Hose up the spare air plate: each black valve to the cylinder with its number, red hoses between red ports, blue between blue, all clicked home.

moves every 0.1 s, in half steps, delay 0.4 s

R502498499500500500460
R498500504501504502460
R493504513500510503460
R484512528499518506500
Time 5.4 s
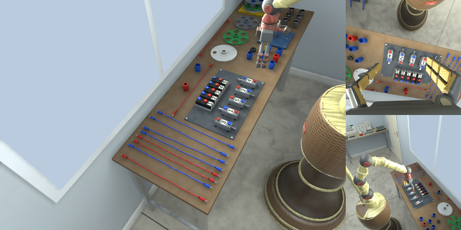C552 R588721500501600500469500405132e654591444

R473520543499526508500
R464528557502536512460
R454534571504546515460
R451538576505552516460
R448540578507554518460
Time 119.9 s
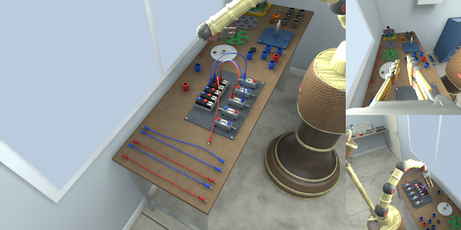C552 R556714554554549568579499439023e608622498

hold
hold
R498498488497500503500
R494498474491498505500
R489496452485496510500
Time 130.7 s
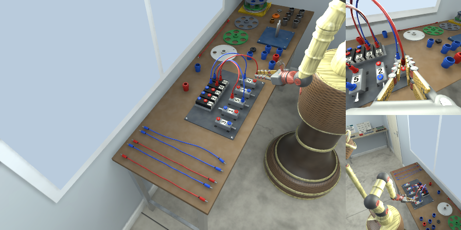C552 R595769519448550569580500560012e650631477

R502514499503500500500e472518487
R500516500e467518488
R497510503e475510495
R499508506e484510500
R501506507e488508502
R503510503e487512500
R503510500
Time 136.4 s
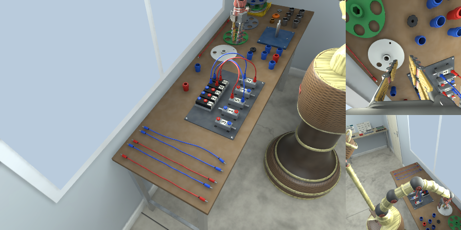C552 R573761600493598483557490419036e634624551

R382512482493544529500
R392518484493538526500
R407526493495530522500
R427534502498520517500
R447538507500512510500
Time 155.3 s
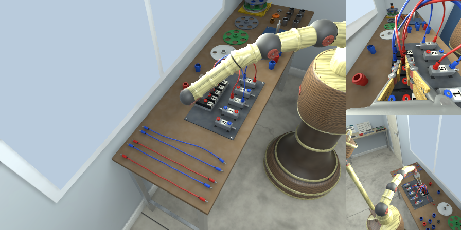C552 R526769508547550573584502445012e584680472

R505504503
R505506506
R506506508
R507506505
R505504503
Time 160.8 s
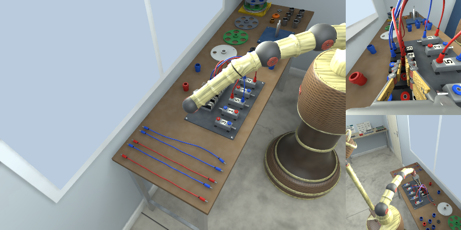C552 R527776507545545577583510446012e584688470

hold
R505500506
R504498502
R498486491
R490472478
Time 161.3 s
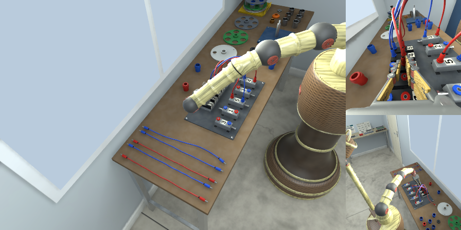C552 R526776507544546577583511446018e584686470

R476456458
R470450444
R474456452
R484468467
R496482488
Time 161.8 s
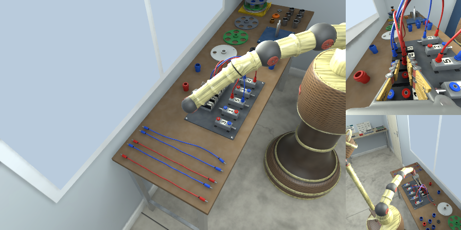C552 R524773504544546577584511446023e584687469

R504490499
hold
hold
hold
hold
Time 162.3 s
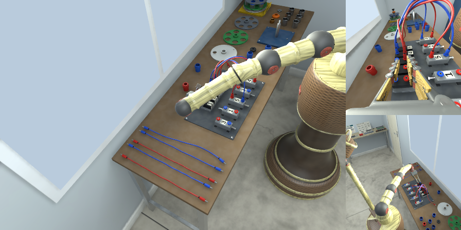C552 R518766494544546577584511446023e584694464

R508496504
hold
R510494502
hold
hold
hold
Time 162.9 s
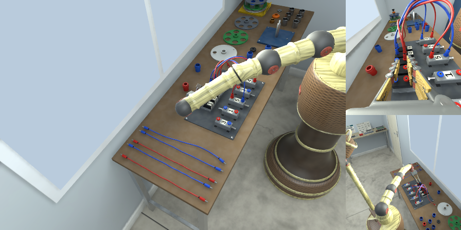C552 R518766494544546577584511446023e584694464

B501502500
B503509500
B505520500
B508531500
B511541500
B514549500
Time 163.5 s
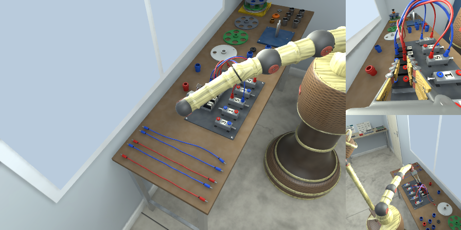C552 R518765494544546577584511446023e583694462

B516556500
B517561501
R507494505 B517564501
B518566500
B518566500
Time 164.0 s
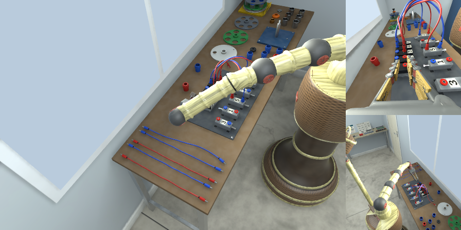C552 R508766479544546578584511446023e574695448

B518564501
B517561501
B515555500
B513548500
B511539500
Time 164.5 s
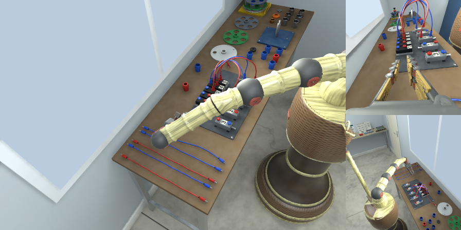C552 R489765450544546578584511446023e555694419

B508530500
R511494507 B505519500
R512494506500500500500 B503509500
hold
hold
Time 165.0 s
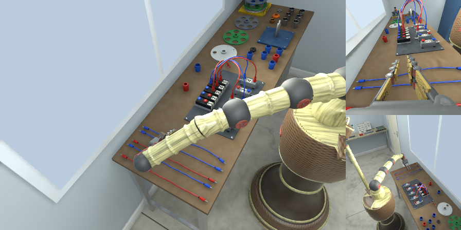C552 R473766425544545578584511446023e539692395

hold
hold
R506494508498504501500
R509488524497508503500
R514478546493516503500
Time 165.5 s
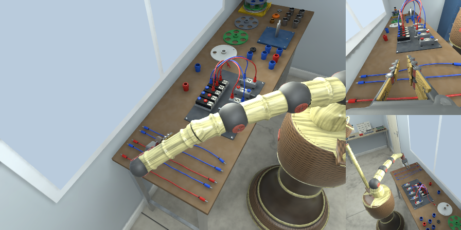C552 R471765422544546577584511446023e536692391

R517472559489522506500
R521468573486528509500
R524466584485532510500
R528462588484536513500
R533462589483538514500
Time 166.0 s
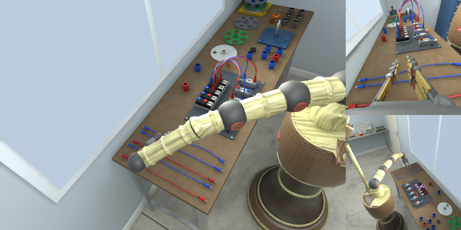C552 R472764426548548574580511441023e535690395

R539462587484538515500
R544466586487538516500
R548470585487538516500
R551476585488538517500
R551478585489540519500
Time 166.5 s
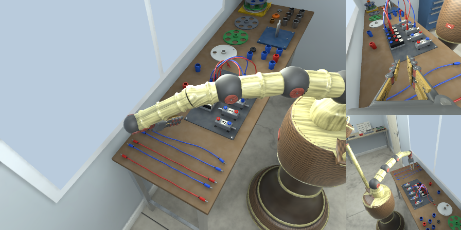C552 R477756447561562550558508419023e535675415

R551480585491540518500
R549484589492540519500
R546488592495540519500
R544490593496540521500
R545492594498540523500
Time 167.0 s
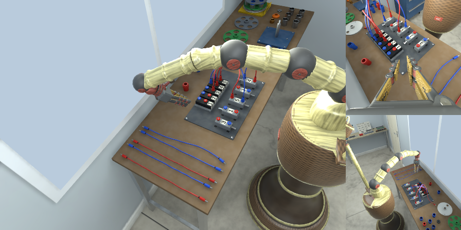C552 R489750470562576520525505403023e542655437

R545492597499542521500
R542492603500544523500
R538494608503544523500
R533494614506546523500
R534494619509548524500
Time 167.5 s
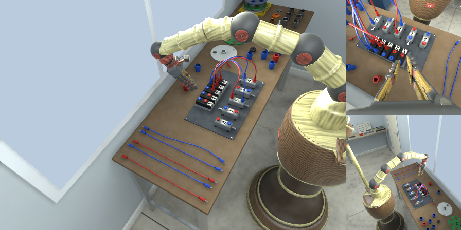C552 R501748494550587495487501401023e555643457

R538496623512552524500
R548500620514554524500
R561504613516554523500
R576512600518554522500
R587520592521554519500
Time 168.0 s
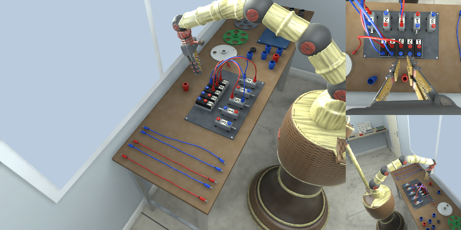C552 R512747527522596482444497417023e573637479

R597528581524552517500
R602532575524552514500
R605538567523552512500
R604542562523550510500
R592548554522544505500
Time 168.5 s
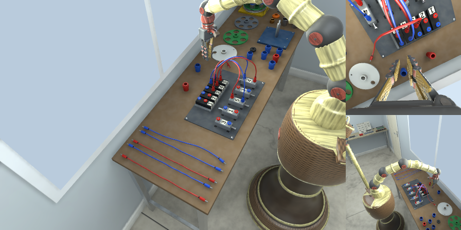C552 R529750553498599490414493450023e589631487

R574554543518536503500
R544554523511520501500
R518546506507508499500
R503534497
R499522493
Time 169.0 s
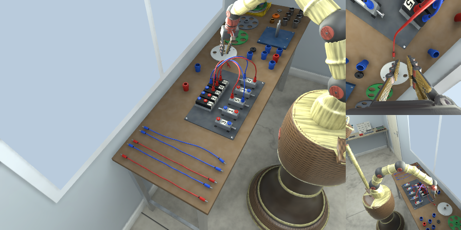C552 R555761571488598514401489492023e604627490

hold
R502498496
hold
hold
hold
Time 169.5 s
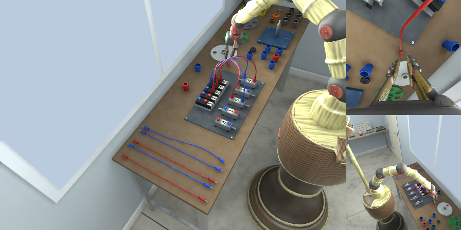C552 R561773575489597520401488501023e604632493

hold
hold
R500496497
R498496494
R497496493
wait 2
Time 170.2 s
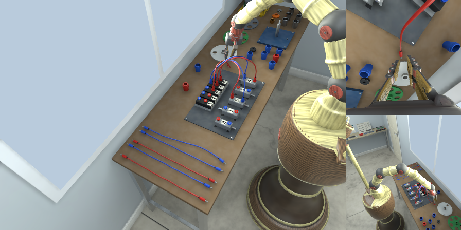C552 R561773575489597520401489501023e604632493

hold
R504510499
R504526499
R504542499
R504548502500498500500
R504544499
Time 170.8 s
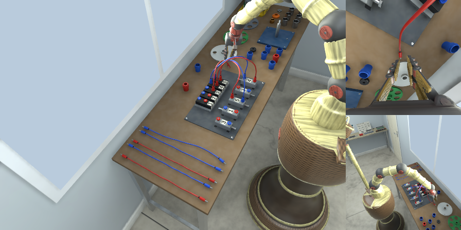C552 R560773574489597520401489501023e604633493

R505534496
R503518497
R503512497
hold
hold
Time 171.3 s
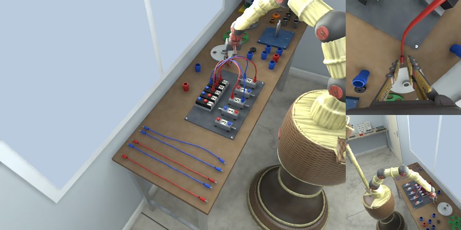C552 R561785575489597520401489500023e602640498

R500496497
hold
hold
hold
R502496499500500500477
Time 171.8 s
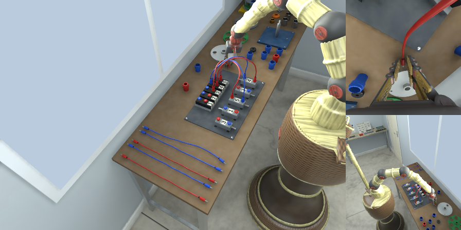C552 R561788575489597520401489500023e602642498

hold
hold
hold
hold
hold
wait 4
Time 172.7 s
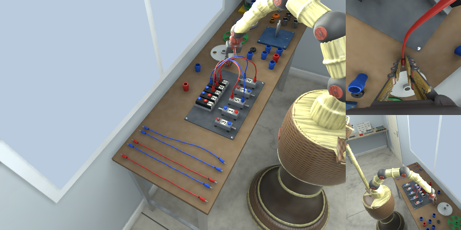C552 R561788575489597520401489500014e602642498

hold
hold
R502488496
R502478496
R500458497
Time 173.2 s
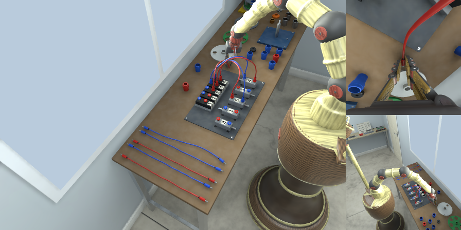C552 R561788575489597520401489500012e602642498

R502440499
R500420497
R499402496500498500500
R487388490498490501500
R469384481496478498500
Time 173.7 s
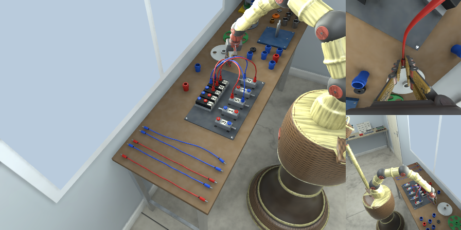C552 R561783575489597520401489500012e603639497

R452386472493466498500
R435390465493458498500
R428394458492452496500
R426396457492450496500
R424396454492448496500
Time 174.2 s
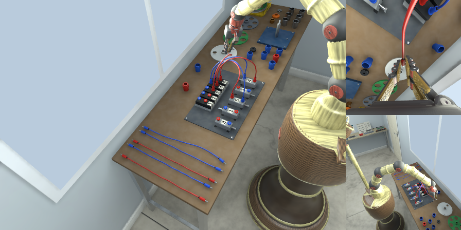C552 R557757572487598518401489489012e606624488

R423400449492444496500
R425410445492442493500
R425424442491440492500
R428440440492440491500
R431454437494440489500
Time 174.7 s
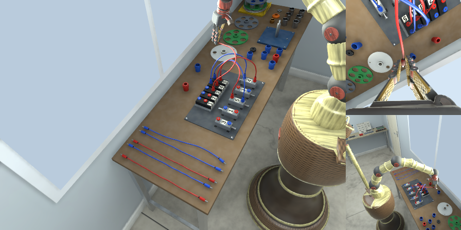C552 R538730562486599505415491449012e603616480

R437468435494440489500
R440478433494440487500
R445486432497440487500
R445492432499440486500
R449494431500442487500
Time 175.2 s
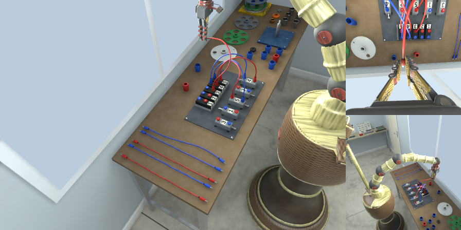C552 R519714548495600494453492412012e592617476

R453496430501442486500
R459496430504442486500
R467498431504442486500
R477500431506442488500
R486502432508442488500
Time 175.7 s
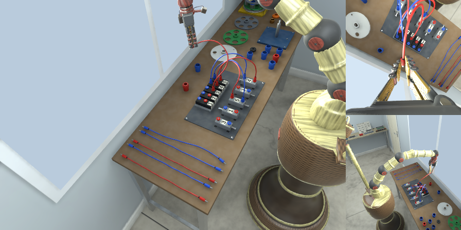C552 R503712530512599493504493400012e578623471

R495504430511442488500
R503506431511442488500
R506504447509456492500
R504500473505478496500
hold
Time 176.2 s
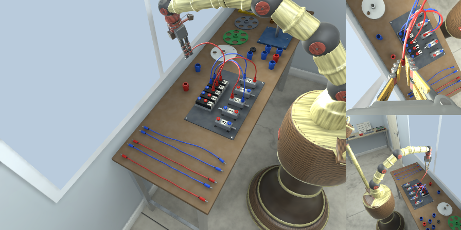C552 R496712513524597510555495416012e571623459

hold
hold
hold
hold
R507494499
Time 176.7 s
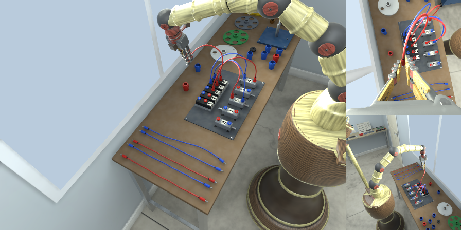C552 R496714504525594521574495433012e572617449

hold
hold
hold
R513504474505476496500
R523508448512452493500
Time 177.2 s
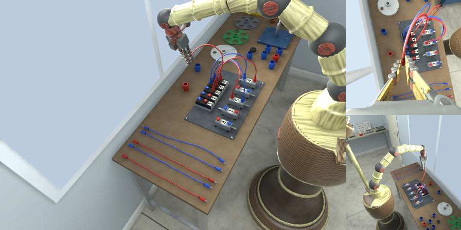C552 R496713504525594521574495433012e572617449

R529510431518442493500
R531508431517442496500
R535516435516442497500
R537522441516442497500
R542530443517444499500
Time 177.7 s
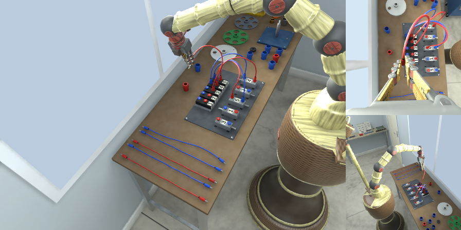C552 R499716498523592532587496451012e575613444

R546534442516444500500
R553540442515444503500
R557544443517444505500
R561550448515448506500
R561556451513450507500
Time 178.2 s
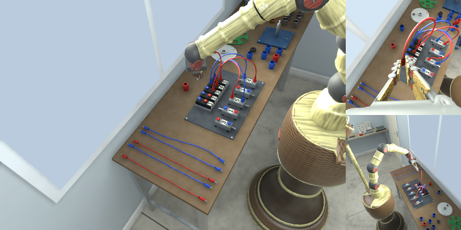C552 R508722481501585553600498501012e590602428

R562562453512452508500
R565566453512452508500
R564564456510454510500
R563564460509456511500
R550564467509460514500
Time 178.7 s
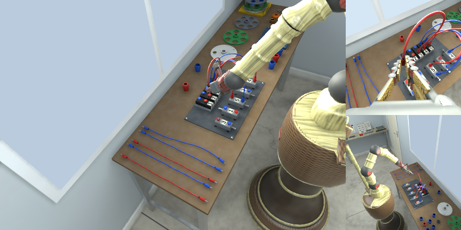C552 R523736466469575558588499548012e607600421

R538566474510464515500
R515560490511474517500
R494552505512486518500e451564506
R482540512511494517500e419546511
R479530512509496514500e422538512
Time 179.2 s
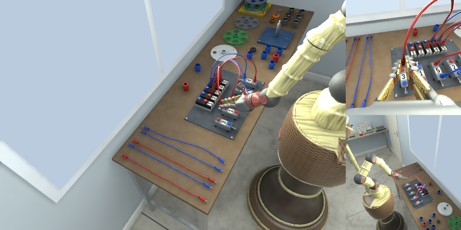C552 R538754454441566547563500578012e625613418

R484518513506500511500
R493508511505500509500e461522506
R499500506
hold
R500498503
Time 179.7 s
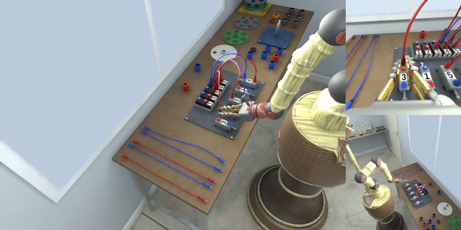C552 R536767455429553546554500584012e615629420

hold
hold
hold
hold
hold
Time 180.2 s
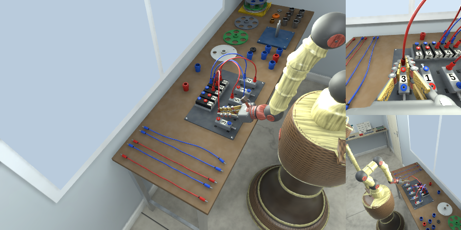C552 R535768456427550546554500584012e610632421

hold
R501498504
R499498506
hold
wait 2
R504500499503500500500
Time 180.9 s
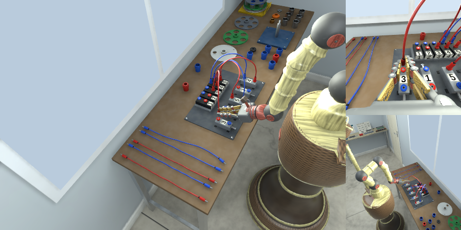C552 R535768456427550547554500584012e610632421

R506504498e477506498
R505506496503500500500
R505508496504500499500
R509510498504500499500
R507506497503500500500
R503506500
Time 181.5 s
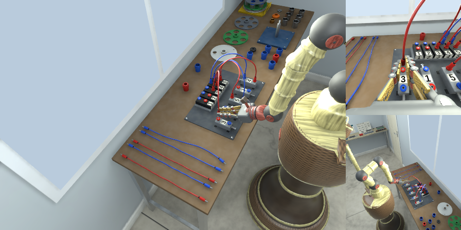C552 R535769456427550547554499584012e608633421

R498506504
R497506505
R498506504
R501508502
R503512500
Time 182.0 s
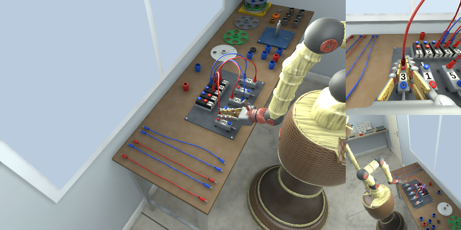C552 R535771455427549549554497584012e605635420

R507514499500500497500
R508518501499500496500
R513528500497500493500
R516536500494500489500
R518540501494500487500
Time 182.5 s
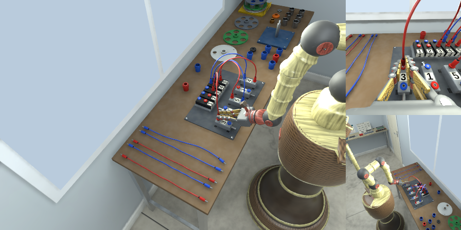C552 R534774456427548549554497584012e603638420

R520538499494500487500
hold
hold
R517528502496500488500
R513516503497500493500
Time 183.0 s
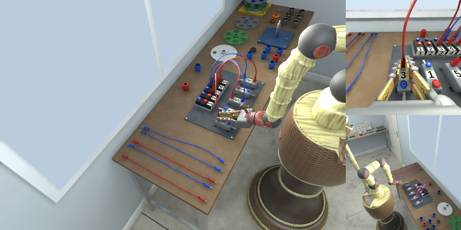C552 R534777455427548549554496584012e601640421

R507504502499500496500
R504494502500502500500
R504490502
hold
hold
